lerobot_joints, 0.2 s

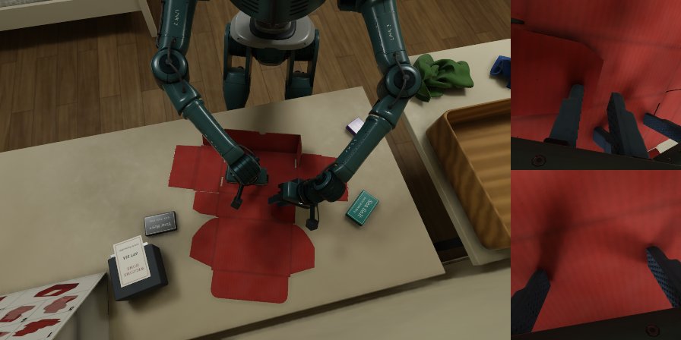R joints 76 6 -101 52 -84 81 -134, 506 -39 17, -22 0 -97, 0 -100 0, 95. L joints 74 21 -97 54 -61 55 -161, 575 54 34, 0 -57 -82, 0 -82 57, 25. Torso joints 392. Base. Camera 832 0 896, -38 -2 -92, -8 100 1
{"right_j1.pos": 76.3, "right_j2.pos": 5.5, "right_j3.pos": -100.6, "right_j4.pos": 52.2, "right_j5.pos": -83.9, "right_j6.pos": 81.3, "right_j7.pos": -133.8, "right_grip.pos": 86, "left_j1.pos": 73.9, "left_j2.pos": 20.8, "left_j3.pos": -96.8, "left_j4.pos": 54.5, "left_j5.pos": -60.9, "left_j6.pos": 55.0, "left_j7.pos": -160.6, "left_grip.pos": 22, "t1.pos": 391.5, "forward.pos": 0.0, "left.pos": 0.0, "turn_left.pos": 0.0}

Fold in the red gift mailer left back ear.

{"right_j1.pos": 74.9, "right_j2.pos": 4.8, "right_j3.pos": -101.0, "right_j4.pos": 50.4, "right_j5.pos": -84.0, "right_j6.pos": 80.6, "right_j7.pos": -134.8, "right_grip.pos": 86, "left_j1.pos": 81.9, "left_j2.pos": 23.5, "left_j3.pos": -100.6, "left_j4.pos": 61.5, "left_j5.pos": -65.1, "left_j6.pos": 59.1, "left_j7.pos": -151.2, "left_grip.pos": 37, "t1.pos": 390.5, "forward.pos": 0.0, "left.pos": -0.1, "turn_left.pos": 0.0}
